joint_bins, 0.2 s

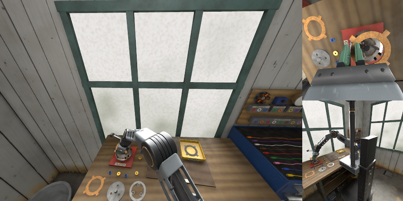R joints -37 48 81 38 37 103, 502 418 119, 4 50 -87, 100 -8 0, 15. Torso joints 574. Base. Camera 32 171 771, 89 3 -46, 4 -100 0

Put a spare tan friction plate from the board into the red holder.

128 129 128 128 128 128 0 128 128 128 128
